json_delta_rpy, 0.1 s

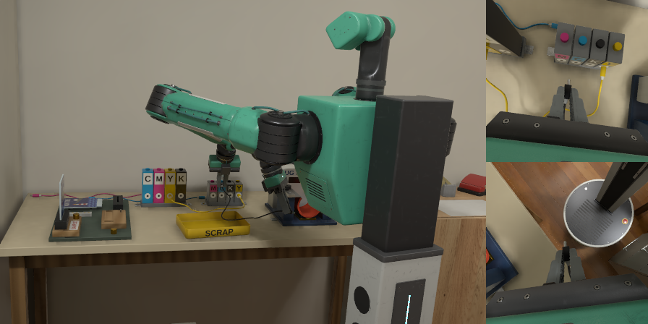R 364 46 116, -27 -33 -91, -79 62 1, 10. L 709 141 113, 41 -9 -91, -20 -98 1, 10. Base. Camera -1085 852 637, 89 -39 -22, -39 -92 6

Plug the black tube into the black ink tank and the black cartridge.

{"right": {"position": {"x": 23.7, "y": -3.6, "z": 0.0}, "rotation": {"roll": 0.0, "pitch": 0.0, "yaw": 6.3}, "grip": 0.00}, "left": {"position": {"x": 2.9, "y": 16.0, "z": 0.2}, "grip": 0.00}}
